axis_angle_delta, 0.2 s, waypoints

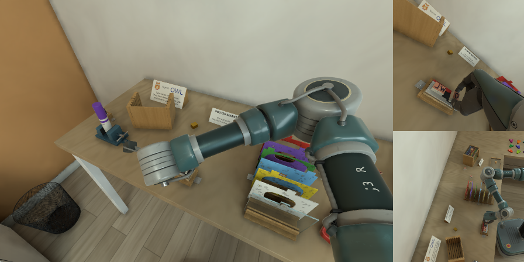R 444 57 868, 9 -4 -99, 92 -37 10, 7, tips 15 29 124, 16 59 126, 7 44 64, -10 41 57, -21 41 52. Base. Camera 135 3 1334, 71 4 -70, 6 -100 0

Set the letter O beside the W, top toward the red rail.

position: -0.1 0.0 -0.2; rotation: -0.09 0.99 -0.14 0.2; gripper: 0.0; thumb: 0.1 1.1 -0.3; index: 0.1 -1.1 -0.4; middle: 0.0 0.1 -0.1; ring: -0.1 0.0 0.0; little: 0.0 0.0 0.0
base: 0.0 0.0 0.0
